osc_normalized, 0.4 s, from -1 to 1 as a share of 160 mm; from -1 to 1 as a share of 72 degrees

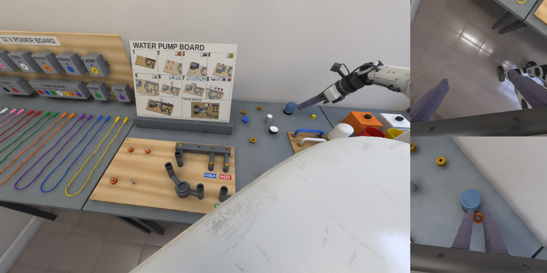R 357 -783 56, 53 4 -85, 8 -100 0, 21. L 330 431 270, 0 0 -100, 0 -100 0, 128. Base. Head -34 49. Camera 134 -44 511, 54 -37 -76, -56 -83 0

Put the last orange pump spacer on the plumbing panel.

[-0.002, 0.001, 0.448, 0.000, 0.000, 0.000, 1.00, 0.000, 0.000, 0.000, 0.000, 0.000, 0.000, -1.00, 0.000, 0.000, 0.000, 0.000, 0.000]
